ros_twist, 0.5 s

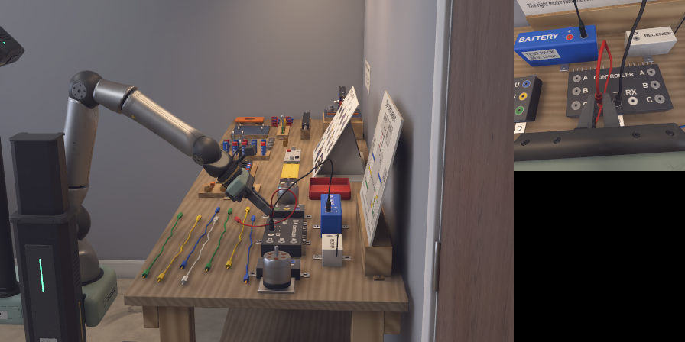R -11 -560 82, 1 -71 -70, -100 -1 -1, 10. Base. Camera -1801 -705 670, 96 9 -26, 9 -100 -2

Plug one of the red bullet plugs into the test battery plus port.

twist: {linear: {x: 0.000, y: -0.003, z: -0.015}, angular: {x: 0.00, y: 0.02, z: 0.00}}
gripper: {position: 0.000}
cmd_vel: {linear: {x: 0.000, y: 0.000}, angular: {z: 0.000}}
